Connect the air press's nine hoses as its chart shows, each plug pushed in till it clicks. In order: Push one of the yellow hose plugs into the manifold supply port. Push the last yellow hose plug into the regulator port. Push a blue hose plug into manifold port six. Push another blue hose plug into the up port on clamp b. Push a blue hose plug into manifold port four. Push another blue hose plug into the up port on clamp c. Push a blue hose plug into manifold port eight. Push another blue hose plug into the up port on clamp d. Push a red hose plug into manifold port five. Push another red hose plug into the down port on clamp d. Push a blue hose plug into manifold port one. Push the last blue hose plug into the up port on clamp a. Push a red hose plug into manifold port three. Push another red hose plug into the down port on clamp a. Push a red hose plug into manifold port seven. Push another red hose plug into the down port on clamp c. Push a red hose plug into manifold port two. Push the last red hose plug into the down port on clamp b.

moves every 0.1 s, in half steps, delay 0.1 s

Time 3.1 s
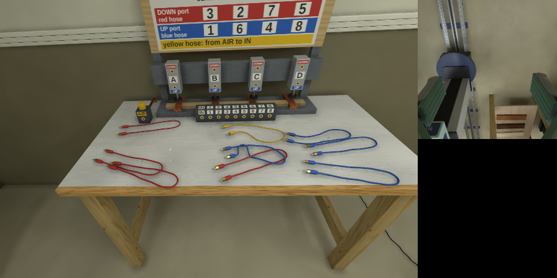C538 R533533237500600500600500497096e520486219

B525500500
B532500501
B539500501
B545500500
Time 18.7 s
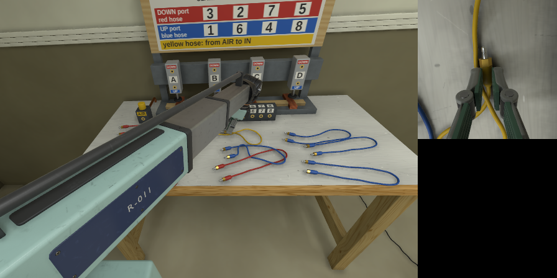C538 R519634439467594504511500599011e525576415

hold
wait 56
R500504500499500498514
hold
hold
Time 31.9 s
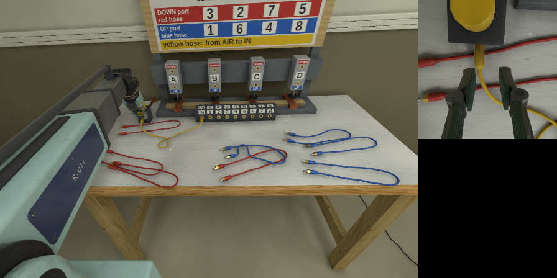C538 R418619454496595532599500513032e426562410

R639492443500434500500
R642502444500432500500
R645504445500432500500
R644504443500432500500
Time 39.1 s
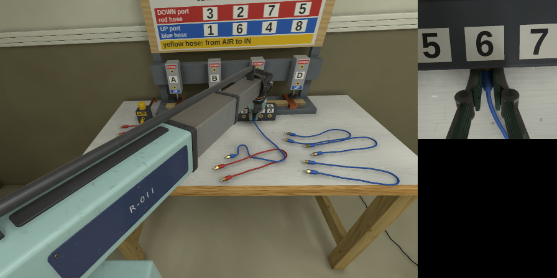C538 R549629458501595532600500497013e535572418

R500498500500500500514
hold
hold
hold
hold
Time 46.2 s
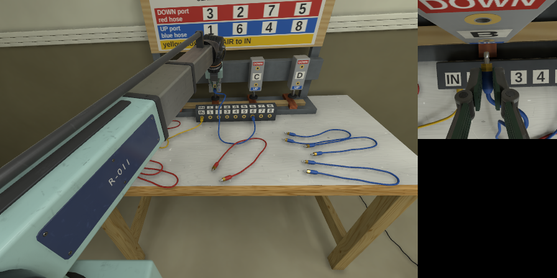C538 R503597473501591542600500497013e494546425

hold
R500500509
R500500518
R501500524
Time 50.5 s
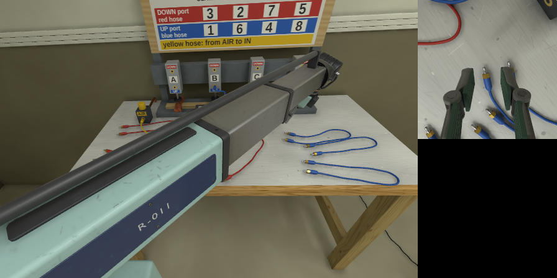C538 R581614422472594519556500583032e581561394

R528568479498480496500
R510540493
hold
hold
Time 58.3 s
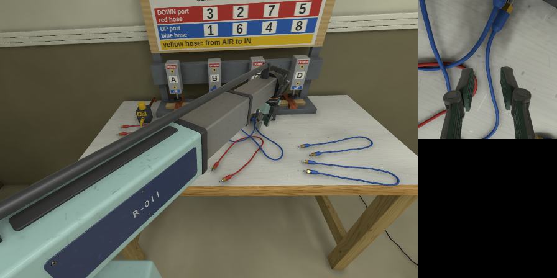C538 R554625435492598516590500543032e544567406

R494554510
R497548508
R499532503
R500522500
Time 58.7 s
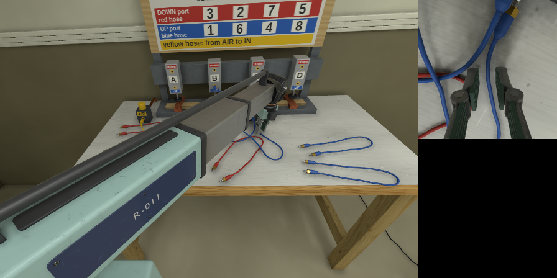C538 R553633437492598516590500543020e543574407

hold
R500504500500502500486
hold
hold
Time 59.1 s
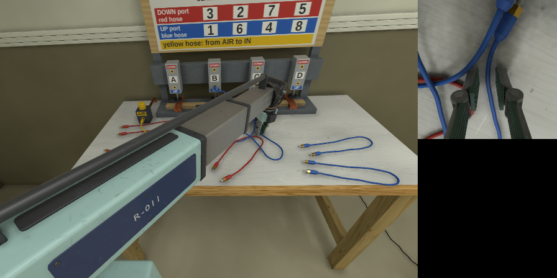C538 R553636437492598516590500543020e543576408

hold
hold
hold
hold
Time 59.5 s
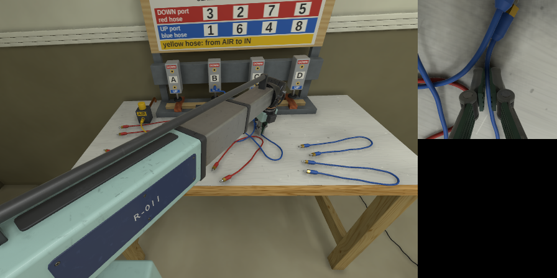C538 R553636437493598516591500543005e543576408

hold
R519492488500492500500
R537486475500484500500
R555488463500476500500
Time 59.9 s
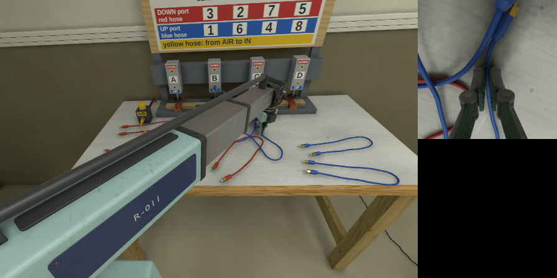C538 R555635436492599515589500545005e546575406

R561496460500472500500
R559504461500474500500
R548510467500480500500
R531508477499488498500
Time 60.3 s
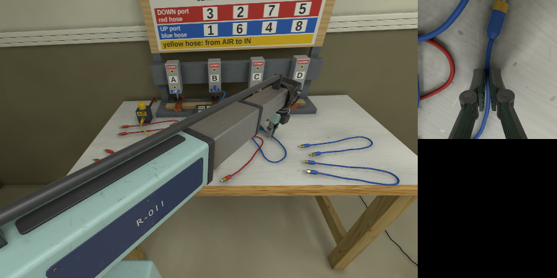C538 R565634429490598514581500559005e557575401

R513504491499494498519
hold
hold
hold
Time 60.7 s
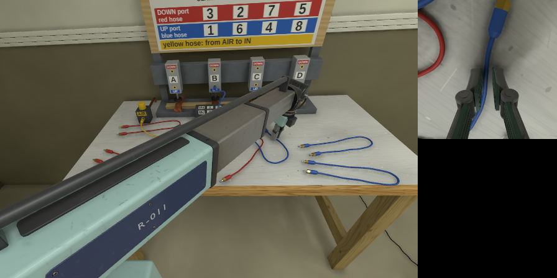C538 R568635427490599514579500562025e558576400

R500498500500500500508
R500480500
R500458500
R499432498
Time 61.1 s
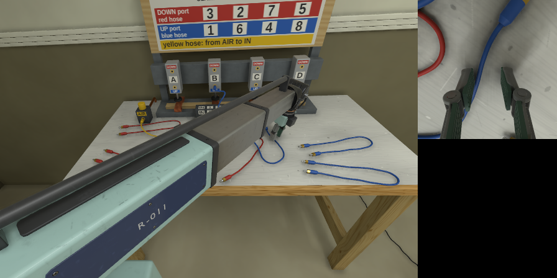C538 R568633427490599514579500562032e558573400

R499424498
R500444500
R500474500
hold
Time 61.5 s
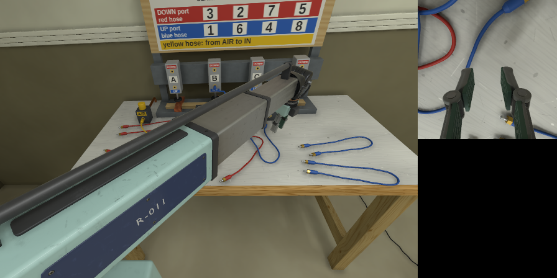C538 R568622427490599514579500562032e558564400

hold
R494498510504514503500
R488498522507530505500
R482496531510546506500
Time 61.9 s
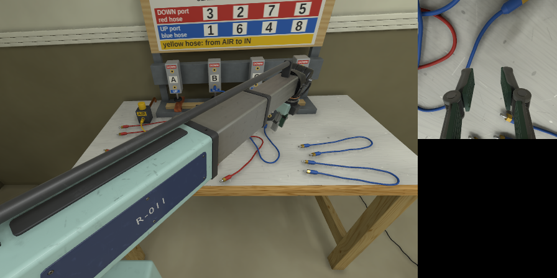C538 R568621428489598515581500558032e557564400

R479496538513556507500
R477496539514562506500
R478498540515562503500
R478500540515562503500
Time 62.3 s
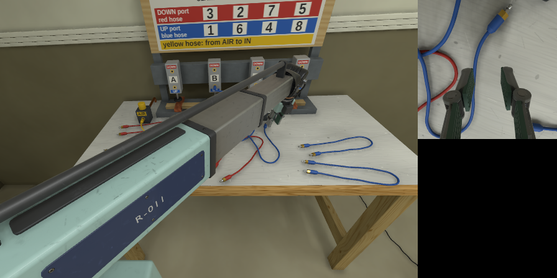C538 R564621434493596526596500526032e551564400

R482502540516562501500
R484508539516564501500
R488514538517562498500
R496522531514556497500
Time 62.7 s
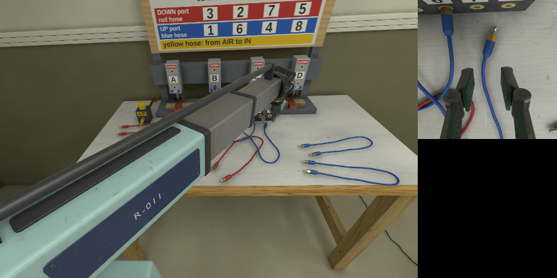C538 R561622442505593536599500487032e542567401

R500526522512546496500
R502518513508528498500
hold
hold
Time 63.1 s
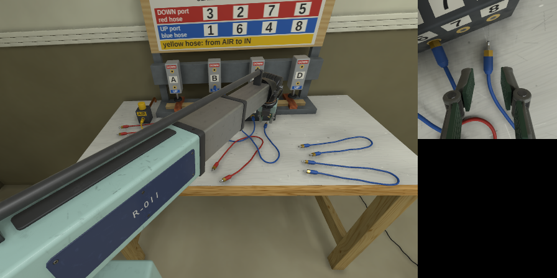C538 R560625445515591539593500463032e538571403

hold
R504520512
R509538522
R511548526497502499500
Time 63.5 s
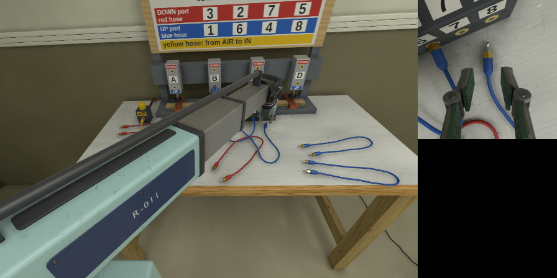C538 R561626446516590540593500462032e538571403

R510542520
R505530509
R502520504
hold
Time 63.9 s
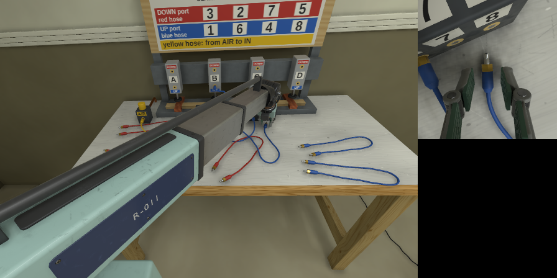C538 R562634450517591538592500461032e539578407

R498504501500500500468
hold
hold
hold
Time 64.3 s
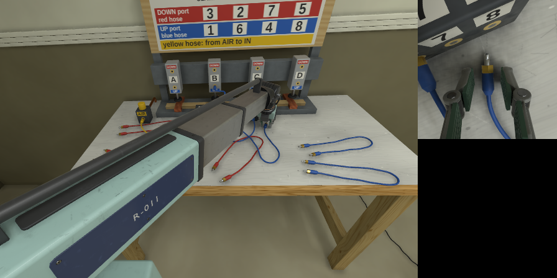C538 R562635450517591538592500461032e539579407

hold
hold
hold
hold
R500470500500496500500
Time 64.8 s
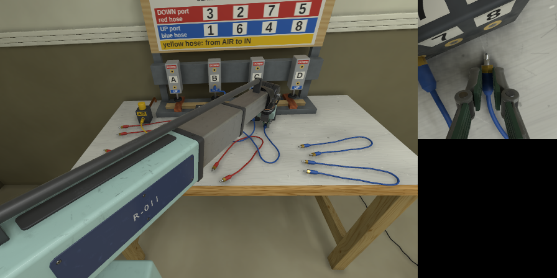C538 R562635450517591538592500461013e539579407

R500436500500490500500
R496394500500480500500
R489368501500470500500
R471358504500464500500
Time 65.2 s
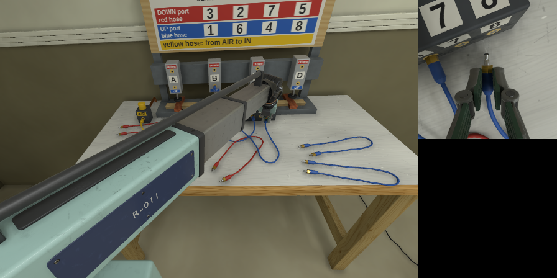C538 R562622450514591539595499469013e540565407

R455362514501464502500
R453394553501466502500
R463430595500470500500
R479468614500480500500
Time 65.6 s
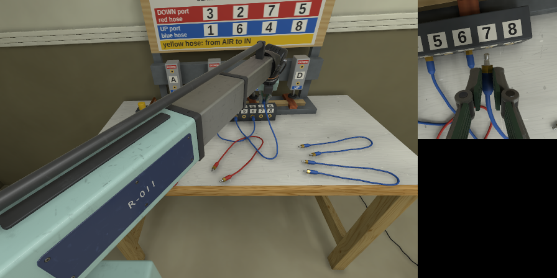C538 R555601453505591542599500488013e539549408

R493488602500490500500
R499498564
hold
hold
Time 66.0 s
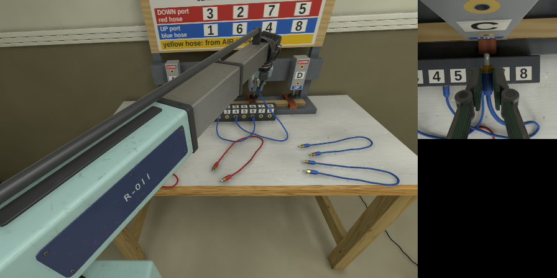C538 R553597471501591541600500497013e539546426

hold
hold
hold
R501500511
R501500520
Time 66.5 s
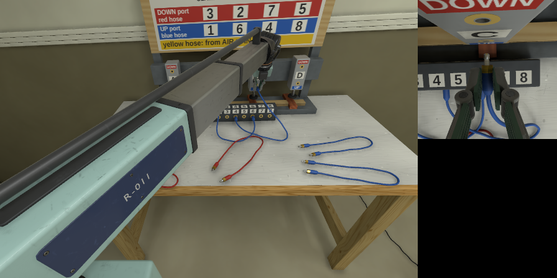C538 R553597471502591542600500497013e539546426

R500500527
R499500525
R501500524
R501500524
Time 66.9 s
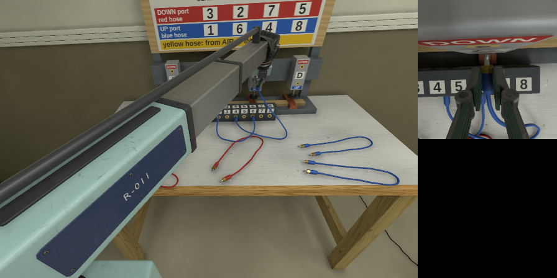C538 R553597476502591542600500497013e540546431

R500500527
R501500529500500500500
hold
hold
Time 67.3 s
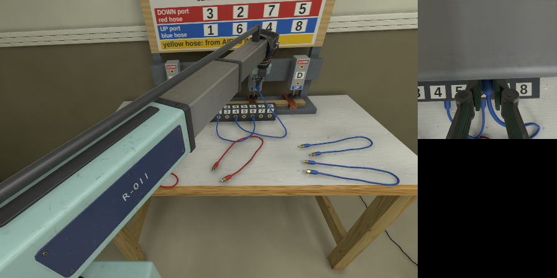C538 R553597478501592540600500497013e540545434

R501502506
R502502499
R501502497
hold
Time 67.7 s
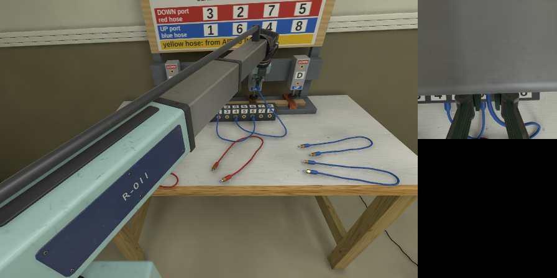C538 R553597479501591541600500497013e540546433

hold
hold
R499500498500500500514
hold
hold
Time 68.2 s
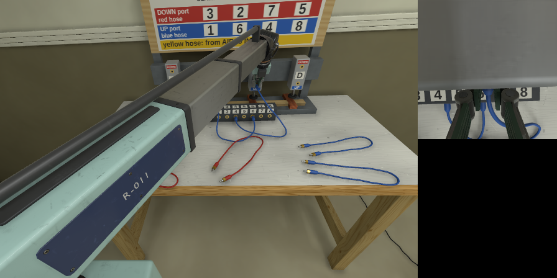C538 R553597478501591542600500497021e540546433

hold
R502496499
R503476487500496500500
R505456470500488500505
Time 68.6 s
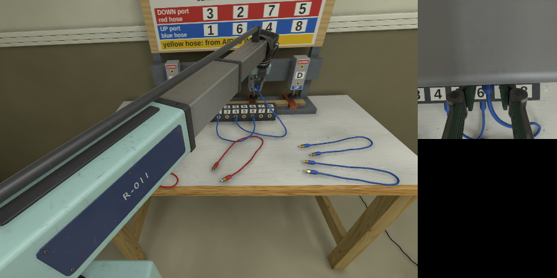C538 R553596478501591542600500497027e540545432

R521452440498472501500
R541466417498456501500
R560496402496444500500
R568522400496436500500
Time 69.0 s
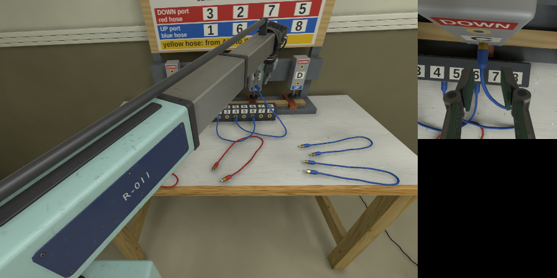C538 R558589467493591540599500516032e550539421

R571538401496434500500
R574544402497432499500
R574544402497432499500
R572544403496432497500
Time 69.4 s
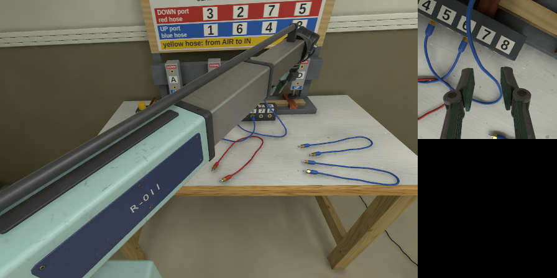C538 R571596449479592532584500555032e569545410

R575546404496434497500
R575546404498434496500
R574546402498432496500
R574546402498432496500
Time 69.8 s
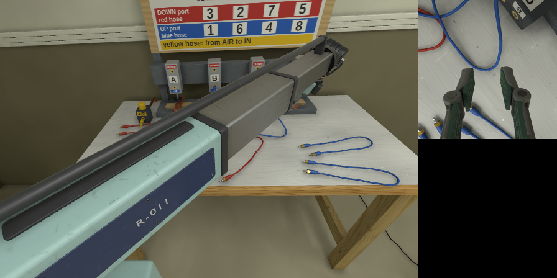C538 R585604431469593520554500584032e586552401

R574548402498432496500
R575546404498434496500
R572550403498434496500
R565556407498436496500
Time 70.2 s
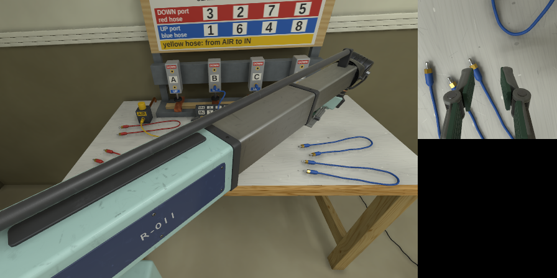C538 R598613413466594505515500599032e600559393

R545564426498444496500
R527564446500456496500
R508546471499474498500
R503522487499488498500
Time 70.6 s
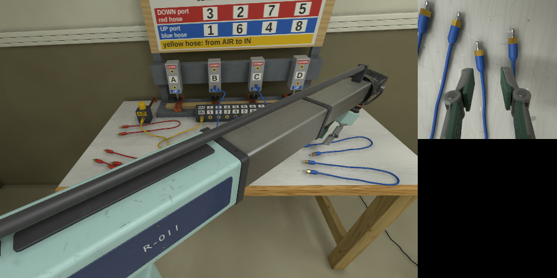C538 R606624400467594494482500598032e604569388

hold
hold
hold
R490520498
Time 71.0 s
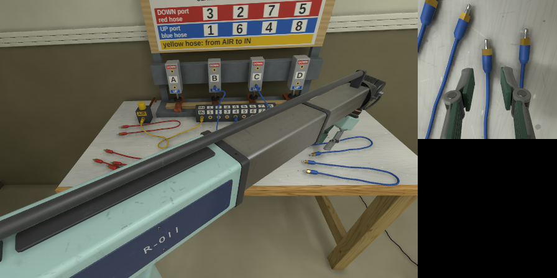C538 R606625399468594493479500598032e604569388

R482538496
R480548497
R485542497
R493530499
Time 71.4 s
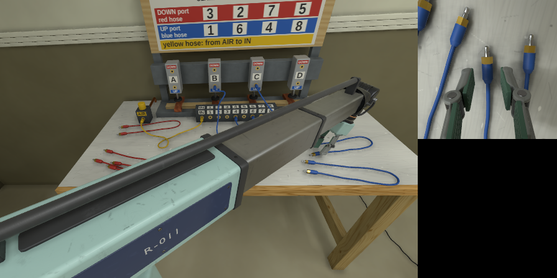C538 R603632399468594493479500598032e602575388

R497520499500498500500
R500512500
R500506500500500500468
hold
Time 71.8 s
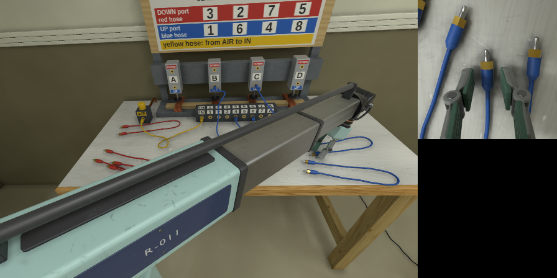C538 R603635399468594493478500598032e601578388

hold
hold
hold
hold
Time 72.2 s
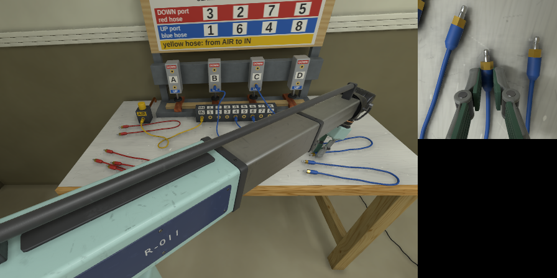C538 R602635399468595493479500598014e601578388

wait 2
R498472501500510500500
R497446504500522500500
R487426509500540500500
R476426519500556500500
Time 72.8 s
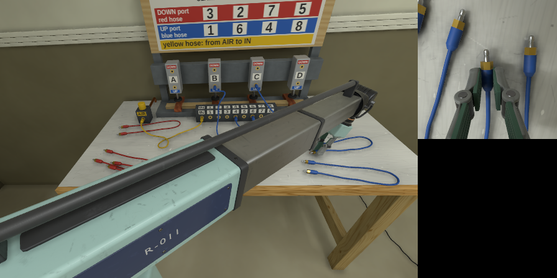C538 R602629399468595495487500599014e601571386

R460440532500566500500
R445458541500570500500
R435478549502570499500
R432494552501570502500
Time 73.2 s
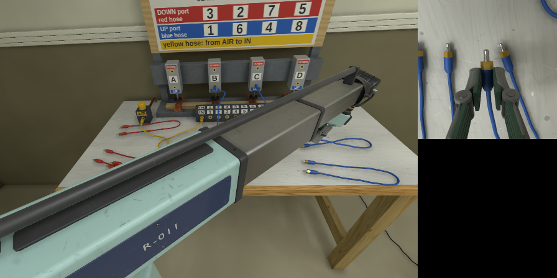C538 R596620404469595507522501598014e594564385

R432504552501572502500
R431510555501572502500
R431512555502572499500
R434512556502570499500
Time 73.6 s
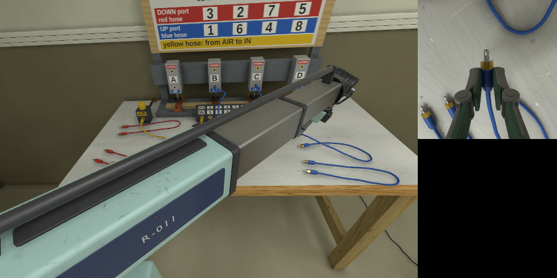C538 R584620414474595520562501578014e580564386

R439514558500570500500
R446518561500570500500
R458522568500572500500
R473526574502570499500
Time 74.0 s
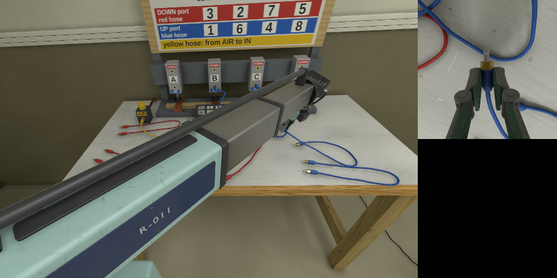C538 R572622424486595529590500544014e563566390

R488530582500564500500
R498530589500554500500
R504524592500536500500
R503516586
